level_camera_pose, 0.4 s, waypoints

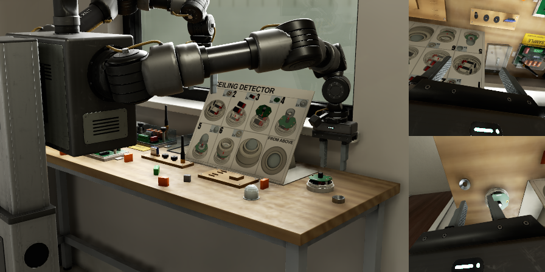R 348 432 1498, 0 100 0, -80 0 60, 46. L -11 278 1912, 0 100 0, -64 0 77, 110. Base. Camera 526, 0 23 97, 100 1 0
R587608625500600500420500560046 L497569728500600500436500577110 B500500500

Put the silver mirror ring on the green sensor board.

R590619615500600500420500560054 L497570728
